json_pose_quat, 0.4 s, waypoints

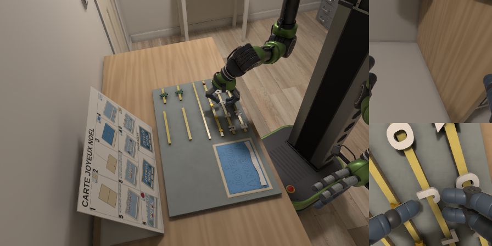R 440 -139 27, 2 -2 -100, -82 58 -3, 23, tips 0 -21 130, 12 19 131, -12 19 131. L 492 370 144, 94 -5 -34, -34 2 -94, 126, tips 0 75 145, 12 -74 147, -12 -74 147. Base. Camera 869 469 776, -25 -61 -76, -88 47 -9
{"right": {"position": [0.440, -0.139, 0.027], "rotation": [0.005, -0.460, 0.888, -0.012], "gripper": 0.023, "thumb": [0.000, -0.021, 0.130], "index": [0.012, 0.019, 0.131], "middle": [-0.012, 0.019, 0.131]}, "left": {"position": [0.492, 0.370, 0.144], "rotation": [0.394, -0.565, 0.594, -0.416], "gripper": 0.126, "thumb": [0.000, 0.075, 0.145], "index": [0.012, -0.074, 0.147], "middle": [-0.012, -0.074, 0.147]}, "base": [0.000, 0.000, 0.000]}

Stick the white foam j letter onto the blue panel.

{"right": {"position": [0.440, -0.139, 0.021], "rotation": [0.007, -0.460, 0.888, -0.012], "thumb": [0.000, -0.021, 0.129], "middle": [-0.012, 0.019, 0.130]}}
